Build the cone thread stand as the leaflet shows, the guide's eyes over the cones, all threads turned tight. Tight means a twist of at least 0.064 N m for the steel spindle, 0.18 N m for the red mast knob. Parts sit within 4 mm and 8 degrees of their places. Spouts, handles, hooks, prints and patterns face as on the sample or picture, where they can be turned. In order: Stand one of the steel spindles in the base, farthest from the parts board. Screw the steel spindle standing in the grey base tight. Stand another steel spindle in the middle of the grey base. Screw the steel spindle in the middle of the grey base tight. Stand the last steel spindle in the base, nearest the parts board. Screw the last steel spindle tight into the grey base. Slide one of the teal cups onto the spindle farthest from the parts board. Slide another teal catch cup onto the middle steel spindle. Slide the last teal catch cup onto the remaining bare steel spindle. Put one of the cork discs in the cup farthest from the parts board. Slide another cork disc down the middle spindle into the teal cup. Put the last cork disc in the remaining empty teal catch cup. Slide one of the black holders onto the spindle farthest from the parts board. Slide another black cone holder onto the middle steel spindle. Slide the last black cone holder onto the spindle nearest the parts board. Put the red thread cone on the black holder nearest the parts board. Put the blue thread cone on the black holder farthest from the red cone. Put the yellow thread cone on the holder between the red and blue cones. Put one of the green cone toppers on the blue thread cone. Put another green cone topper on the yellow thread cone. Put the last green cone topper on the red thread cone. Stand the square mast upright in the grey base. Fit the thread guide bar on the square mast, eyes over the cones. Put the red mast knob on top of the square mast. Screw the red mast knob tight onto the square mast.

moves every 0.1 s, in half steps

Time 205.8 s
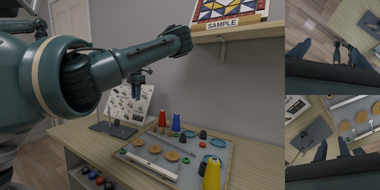C513 R492548429500600501563500422030e527484363 L353501462500600500598500480110e313466403

R550500491498460499500
R551500494500460500500
R549502495500462500500
R549502495501462498500
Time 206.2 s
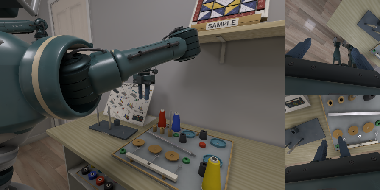C513 R503548428500600500582500443030e530487358 L353501462500600500598500480110e313466403

R549504498501462498500
R549506498500462500500
R549508498500460500500
R550508501500460500500e505504491
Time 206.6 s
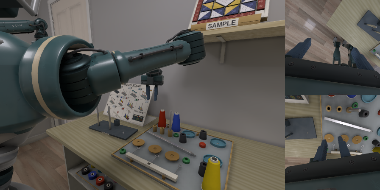C513 R513549427500600500595500470030e533490354 L353501462500600500598500480110e313466403

R550510504500462497500
R550512504501462498500
R550514504500462500500
R550516507500460500500
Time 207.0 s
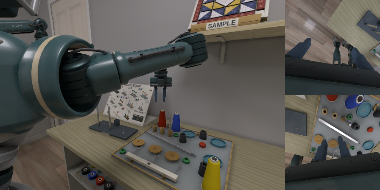C513 R524552428500600500600500498030e534492353 L353501462500600500598500480110e313466403

R549520508501460498500
R549524508501462498500
R546528508500466500500
R537530509500470500500
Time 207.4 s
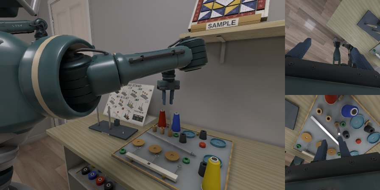C513 R535557429500600500597500526030e534495354 L353501462500600500598500480110e313466403

R527530508501478498500
R519526506501484498500
R509516502
R503504500
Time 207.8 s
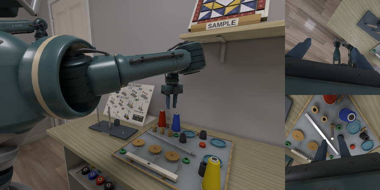C513 R539562431500600500593500538030e534497356 L353501462500600500598500480110e313466403

hold
hold
R500516500498500499500
R498532499
R498550499
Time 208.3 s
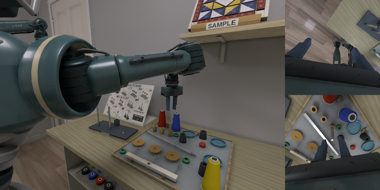C513 R539565430501600500593499538030e534498356 L353501462500600500598500480110e313466403

R501558498
R500552500
R499538502e496504510
R500524500500500500500e498504509
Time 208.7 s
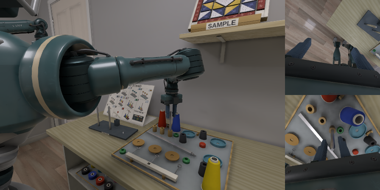C513 R539576430501600500593500538030e533501358 L353501462500600500598500480110e313466403

R500512500e499502504
Re500500500
hold
hold
R500500500500500500470
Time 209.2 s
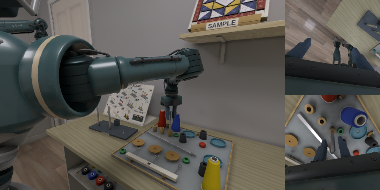C513 R539577430501600500593499538030e533502358 L353501462500600500598500480110e313466403

hold
hold
hold
hold
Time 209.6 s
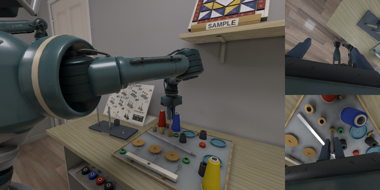C513 R539578430501600500593499538012e533502358 L353501462500600500598500480110e313466403

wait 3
R501488498
R501474498
R500454500
R494438500
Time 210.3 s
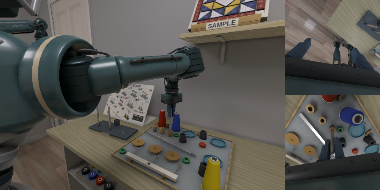C513 R539572430501600500593500538012e533500357 L353501463500600500598500480110e313466403

R476430503500494500500
R451434505500486500500
R420460507500476500500
R399488510500470500500
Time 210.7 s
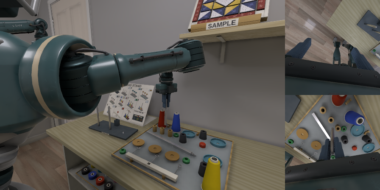C513 R529560431501600500588499547012e533495357 L353501462500600500598500480110e313466403

R391506509500468500500
R390514510499470502500e481490534
R389520509499470502500
R391524509500468500500
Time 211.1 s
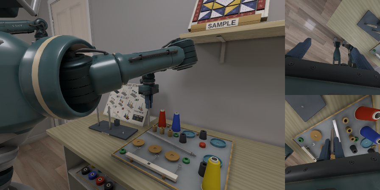C513 R505563433501600499575500566012e529494364 L353501462500600500598500480110e313466403

R391528509502468501500
R394528509500470503500
R404526509499474502500
R417522507500478500500e463500545
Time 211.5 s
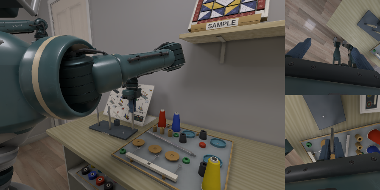C513 R483569435500600499559500581012e522495374 L353501462500600500598500480110e313466403

R438516504502482501500
R459510504502488501500
R480506501500494500500
hold
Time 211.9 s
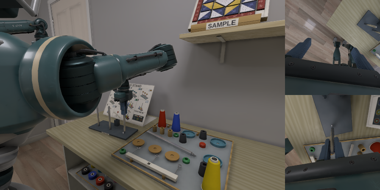C513 R473572436500600500551500586012e518496379 L353501462500600500598500480110e313466403

hold
hold
hold
R492500506
R485502511
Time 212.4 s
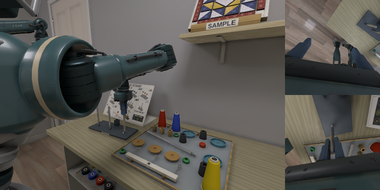C513 R472572436500600500551500586012e517496380 L353501462500600500598500480110e313466403

R486504509502500501500
R492506503
hold
hold
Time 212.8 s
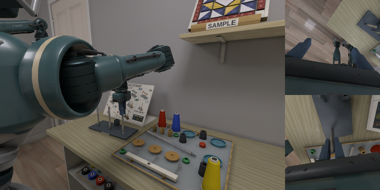C513 R470573437500600500551500586012e516496381 L353501462500600500598500480110e313466403

hold
R501500498
hold
R501504498
R500508500
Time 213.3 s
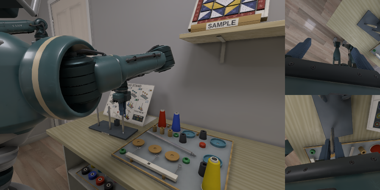C513 R471573437500600500551500586012e516497381 L353501462500600500598500480110e313466403

R500512500
R500510500
R500506500
hold
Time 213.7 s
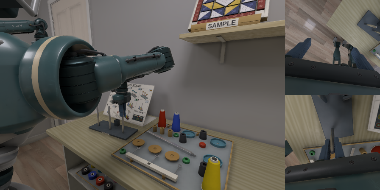C513 R470575437499600501550500586012e516497381 L353501462500600500598500480110e313466403

hold
hold
R501502498498546499500
R501504498497590500500
R501502498497608500500e496490502
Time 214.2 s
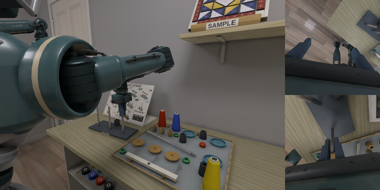C513 R470575437499600501575500566012e516497381 L353501462500600500598500480110e313466403

R501502498497610500500
R501502498497610500500
R501502498497608503500
R501502498497608503500e496490502
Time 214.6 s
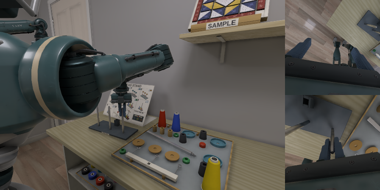C513 R470575437500600501600500491012e515495382 L353501462500600500598500480110e313466403

R501502498497610503500
R501502498497610503500
R501502498497610503500
R501502498499610504500e497490500
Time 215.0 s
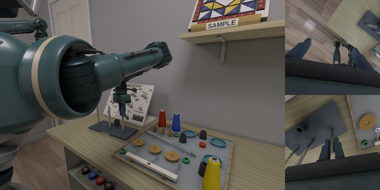C513 R470575437501600500562500421012e514493382 L353501462500600500598500480110e313466403

R501502498499610504500
R501502498499610504500
R501502498500610503500
R503502497500608503500e496486499
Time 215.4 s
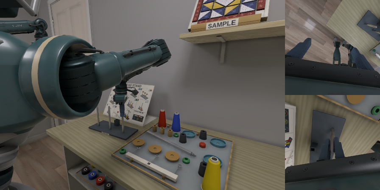C513 R470575438501600500485500401012e513491383 L353501463500600500598500480110e313466403

R503504497500602503510
R503504497500564503500
R501502498500524503500
hold
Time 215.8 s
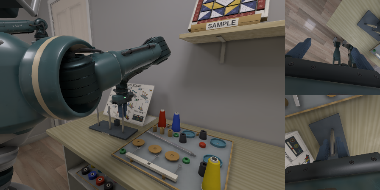C513 R471575437500600500440500420022e512489383 L354501462500600500598500480110e313466403

hold
hold
hold
R500500500501454498500
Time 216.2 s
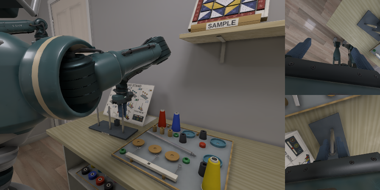C513 R471575437500600500443500418022e512489383 L353501462500600500598500480110e313466403

R500500500501408498500
R500500500501390498500
R500500500500388500500
R500502500500388500500e504506498
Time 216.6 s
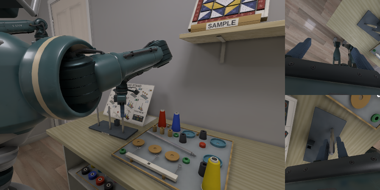C513 R470575437500600500521500402022e514492382 L353501462500600500598500480110e313466403

R500502500503388500500
R500500500503388500500
R501500498501388498500
R502500501501388498500
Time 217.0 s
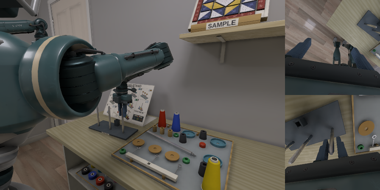C513 R471575437500600500586500450022e515494382 L353501462500600500598500480110e313466403

R500500500501388498500
R500500500501388498500e501502498
R500500500501388498500
R500500500500388500500
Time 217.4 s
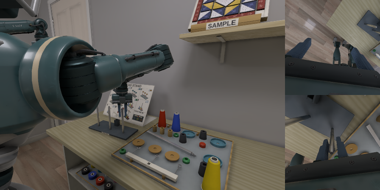C513 R471575437500600500595500530022e515495382 L353501462500600500598500480110e313466403

R500500500500388500500
R500500500501388498500
R500500500503388500500e504506498
R500500500500388500500
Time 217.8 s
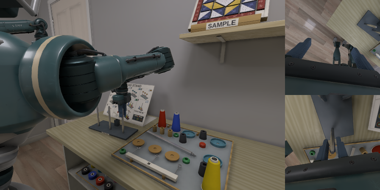C513 R470575437500600500542500591022e516498381 L353500462500600500598500480110e313466403

R500500500501388498500
R500500500501388498500
R500500500501388498500e501502498
R500500500500388500500
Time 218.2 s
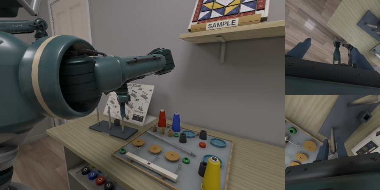C513 R471575437500600500461500592022e517499381 L353501462500600500598500480110e313466403

R500500500500388500500
R500500500501388498500
R500500500501388498500e500502500
R500500500501388498500
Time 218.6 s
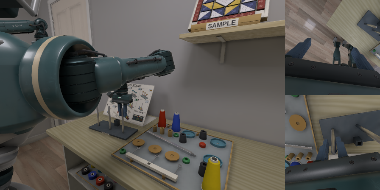C513 R471575437500600500406500533022e517500381 L353501462500600500598500480110e313466403

R500500500500388500500
R500500500500388500500
R500500500501396498500e500500500
R500500500501434498500
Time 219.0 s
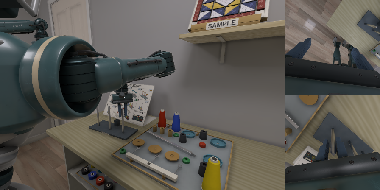C513 R471575437500600500409500458022e517501381 L353501462500600500598500480110e313466403

R500500500500476500500
hold
R500500500500500500478
R500500500
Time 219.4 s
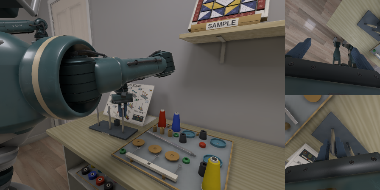C513 R470575437500600500411500454014e517501381 L353501462500600500598500480110e313466403

hold
hold
R502500501500508500500
R502500501500546500500
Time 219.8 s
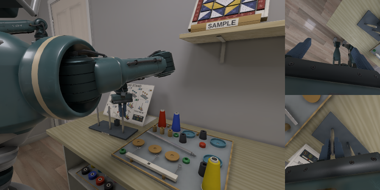C513 R470575437500600500409500459012e517501381 L353501462500600500598500480110e313466403

R502500501499588502500
R502500501499610502500e501494498
R502500501499614502500
R502500501497614503500
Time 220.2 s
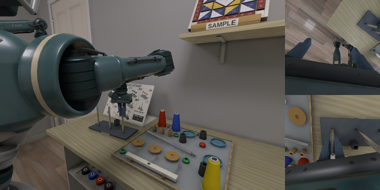C513 R470575437501600500407501536012e517500381 L353501462500600500598500480110e313466403

R503500500499614504500e498492499
R504500501500614503500
R504500501500614503500
R506500500500614503500
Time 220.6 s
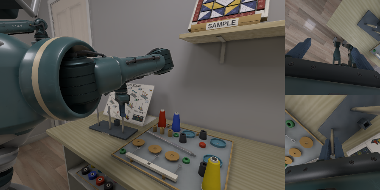C513 R470575437501600500464500593012e516499382 L353501463500600500598500480110e313467403

R506500500500614503500
R506500500500614503500
R504500498500614503500e503492497
R505500497500614503500
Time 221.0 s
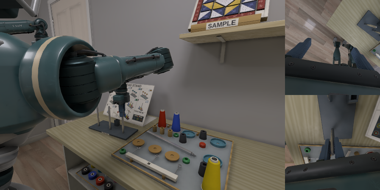C513 R470575438500600500544500590012e516498382 L353501463500600500598500480110e313466403

R505500497500614503500
R505502497499614502500e498488499
R504502495499614502500
R504502495499614502500
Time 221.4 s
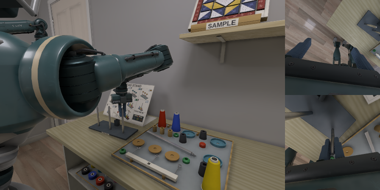C513 R470575438500600500596500527012e515496382 L353501463500600500598500480110e313466403

R502502494499614502500
R502502494499614502500
R502502494497614503500
R501502496499614504500e498490499
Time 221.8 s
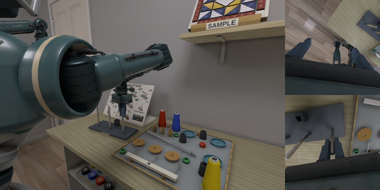C513 R471575438501600500585500447012e515495382 L353501463500600500598500480110e313466403

R500502494499612504500
R500502494499612504500
R498502496499614504500
R498502496499614504500
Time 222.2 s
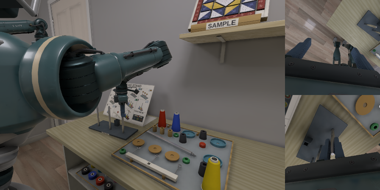C513 R471575438501600500518500402012e514492383 L353501462500600500598500480110e313466403

R498502496499614504500e498488499
R497502497500614503500
R498502499500606503510
R498502499500566503500
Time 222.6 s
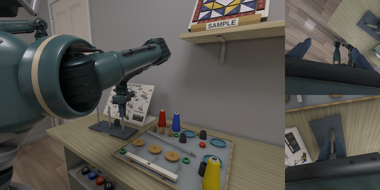C513 R471576437500600500444500417019e513490383 L353501462500600500598500480110e313466403

hold
R500500500502504501500
hold
hold
hold
